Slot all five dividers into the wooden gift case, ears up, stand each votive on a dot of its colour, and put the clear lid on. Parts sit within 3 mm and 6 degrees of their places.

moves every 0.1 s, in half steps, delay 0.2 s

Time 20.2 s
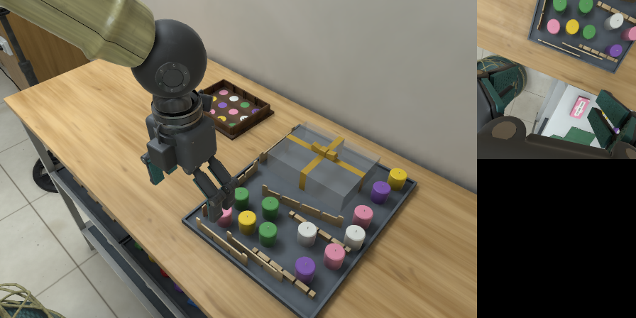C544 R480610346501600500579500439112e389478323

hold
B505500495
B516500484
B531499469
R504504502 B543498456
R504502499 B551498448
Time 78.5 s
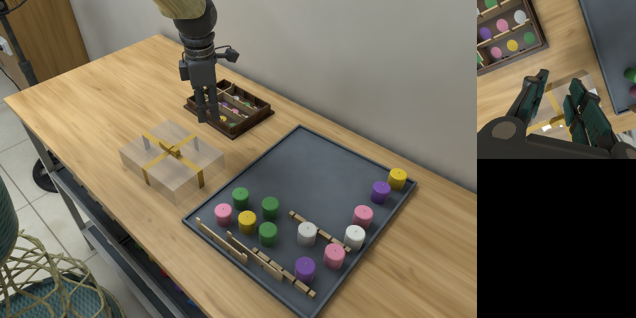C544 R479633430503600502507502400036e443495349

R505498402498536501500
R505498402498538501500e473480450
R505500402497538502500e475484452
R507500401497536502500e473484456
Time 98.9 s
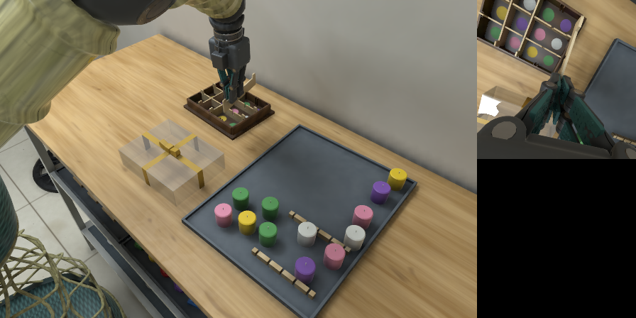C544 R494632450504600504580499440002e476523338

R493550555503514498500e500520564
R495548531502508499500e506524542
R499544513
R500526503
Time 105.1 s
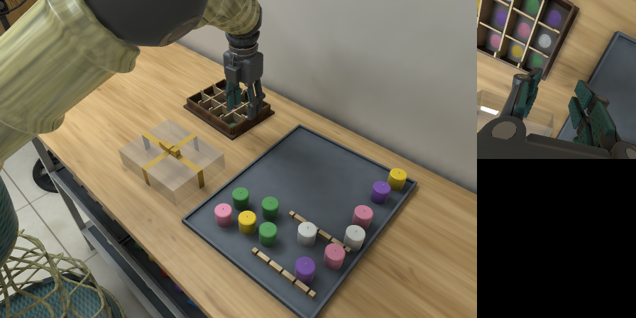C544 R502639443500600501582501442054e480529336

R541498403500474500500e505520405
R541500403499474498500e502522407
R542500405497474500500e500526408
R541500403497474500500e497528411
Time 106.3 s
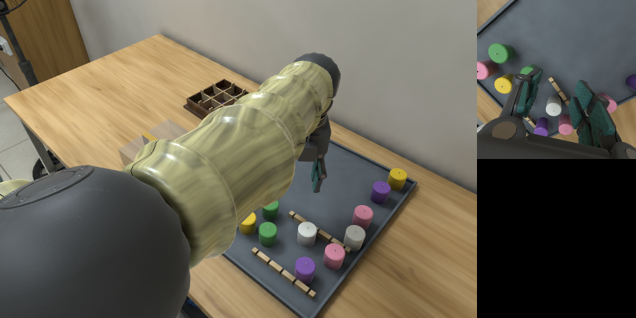C544 R530639378500600501600500499054e479548275

R540508406498478501500e480544438
R537514416499484498500e482540449
R531518430499492498500e485534459
R521526450497496500500e492526476
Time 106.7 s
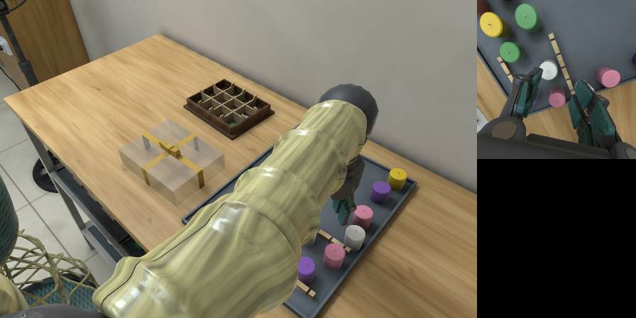C544 R539641357499600501598500518054e474558259

R514528472e499520488
R506518488e501512494
hold
hold
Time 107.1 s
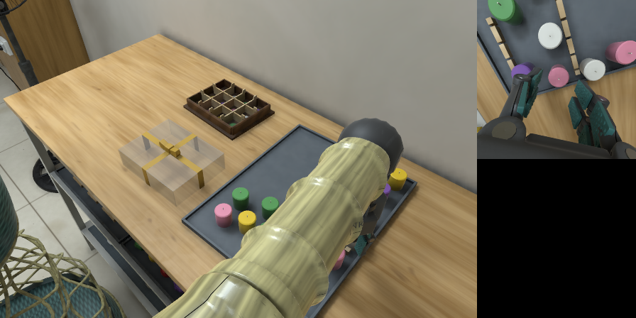C544 R544646345500600500597500522054e472565252

hold
R500514500
R500528500
R499528498
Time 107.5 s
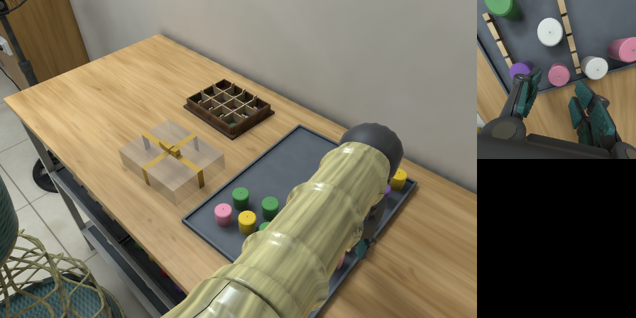C544 R545647345500600500598500522054e472565252

R497518500
R498508501
hold
hold
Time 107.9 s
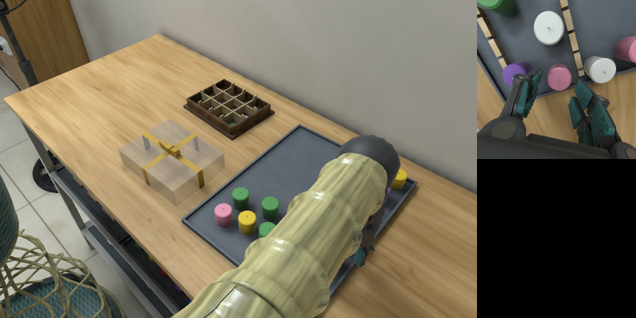C544 R545653344500600500598500522054e473566252

R498500501500500500460
R497498500500500500460
R498498501500500500460
R498498501500500500463
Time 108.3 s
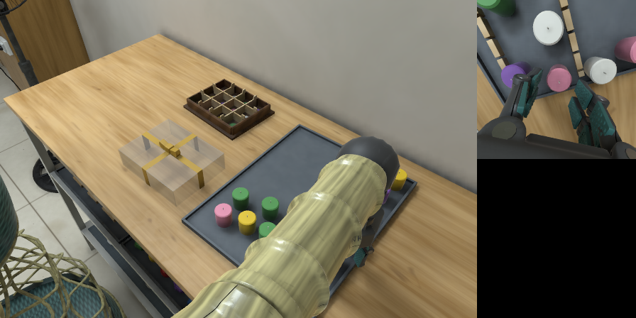C544 R545653345500600500598500522052e473567252

hold
hold
R500474500
R500446503
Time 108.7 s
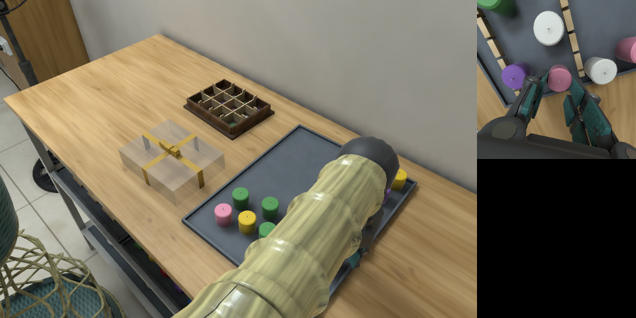C544 R545653345500600500598500522036e473567252

R495420511
R489410523500502500500e493470508
R479412550e500460524
R471428573500504500500e509448543
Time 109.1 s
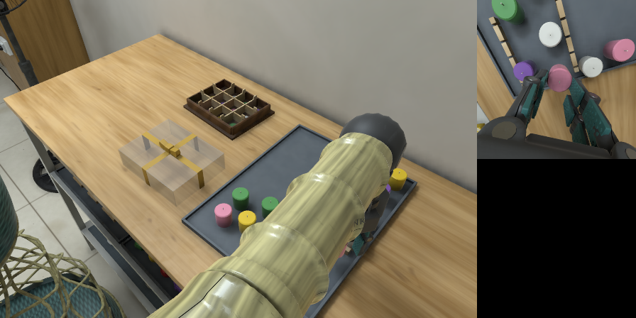C544 R544640346500600501598500522036e472563252

R465450588e514444557
R461468596500504500500e517448564
R460482598500506500500e520456567
R461492603e521460573
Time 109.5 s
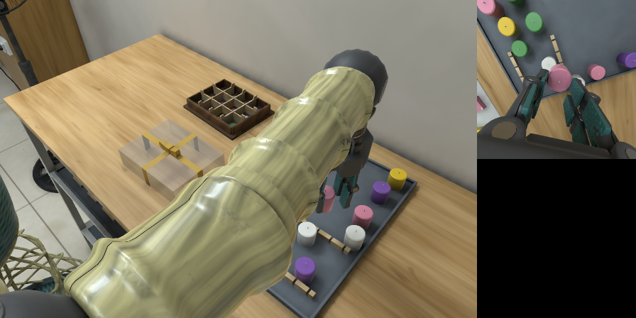C544 R538627362500600500598500520036e473553260

R459498604501504502500e520462575
R459498604503506500500e518466579
R458500602502506499500e516468580
R458500602502504499500e516472583
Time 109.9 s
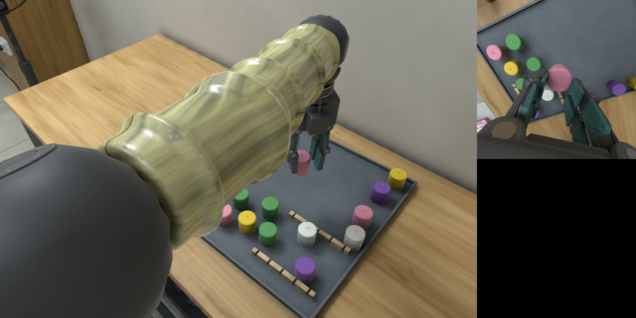C544 R529625384500600499599500516036e477543277

R460500601503504500500e513472585
R461500603503506500500e509476587
R460500601e508478589
R459498604502504499500e506480590
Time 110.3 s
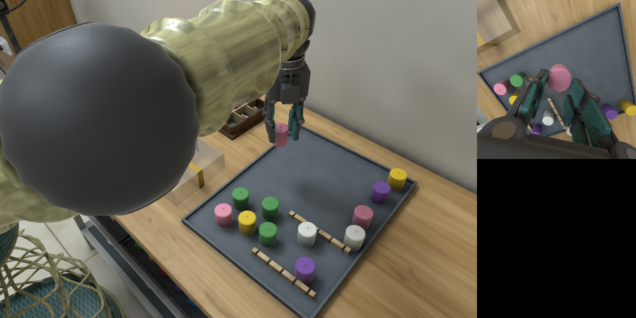C544 R520625407500600500599500512036e480536296

R461498603502506499500e504484591
R460500601e500488592
R458500602501504502500e498490593
R459498604503506500500e495492595
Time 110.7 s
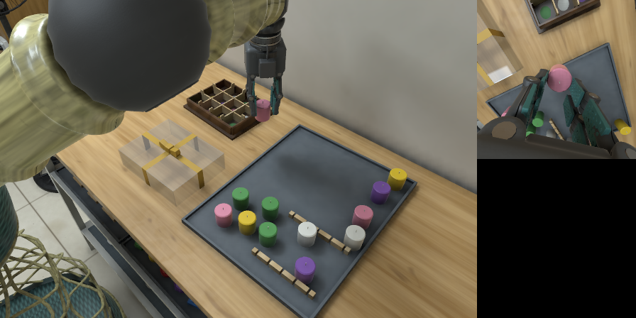C544 R511625429500600500600500508036e481531316

R461500603502506499500e492494595
R460500601502504499500e490498594
R460500601502504499500e487500594
R461500603502504499500e484504593
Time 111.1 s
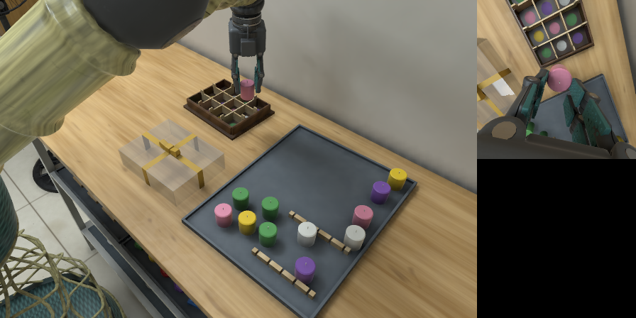C544 R502625452500600500600500505036e480529338

R460504601503506500500e482508595
R460508601503506500500e481512593
R462518600502504499500e480520594
R464530593e482526590
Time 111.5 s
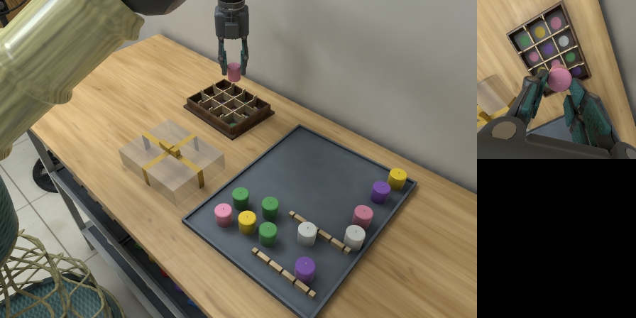C544 R493625474500600500600500501036e476530359

R469544577502502499500e487532577
R479552555
R489552533
R497542512
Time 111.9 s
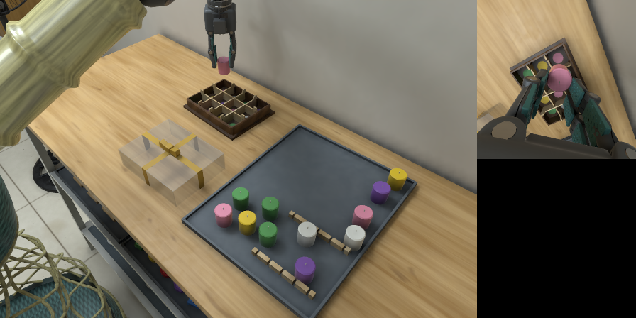C544 R485635494500600500600500499036e472537381

R500524503
hold
hold
R500500500
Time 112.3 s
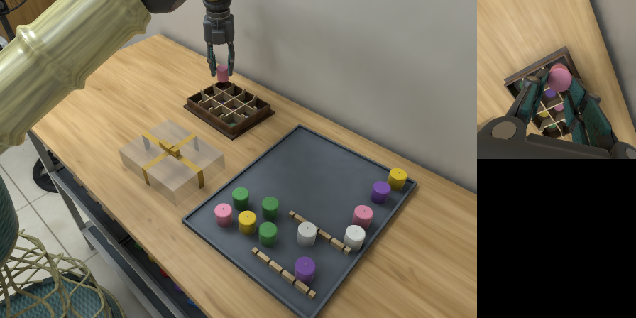C544 R484641496501600501600499499036e472540384

hold
hold
R502500499
hold
hold
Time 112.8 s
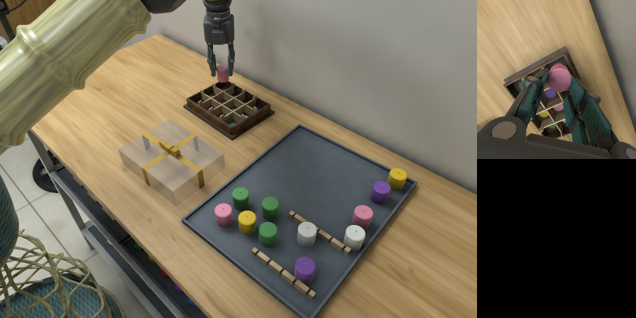C544 R484641496501600501600499499036e472540384

hold
R499510498
R499522498501502502500
R499530498
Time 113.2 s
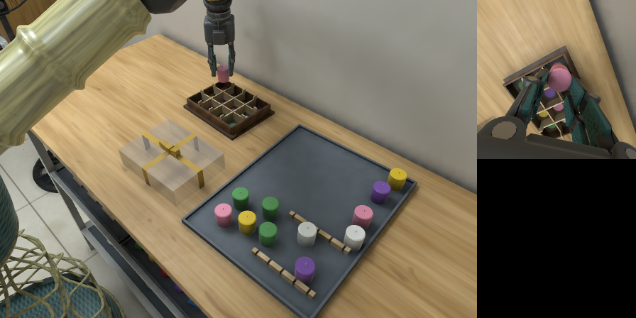C544 R485641496501600501600499499036e472540384

R499534498e510518503
R499532498
R500526500
R498520501
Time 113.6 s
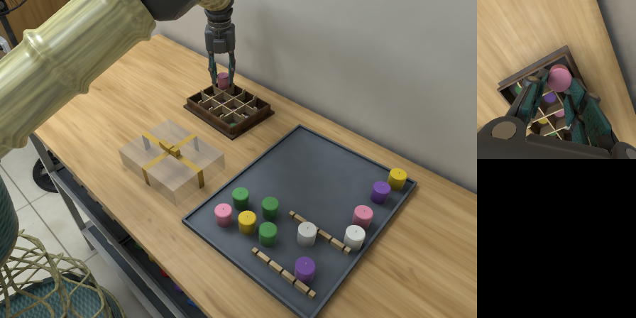C544 R484648495500600501600500498036e473543385

R498514501
hold
hold
hold
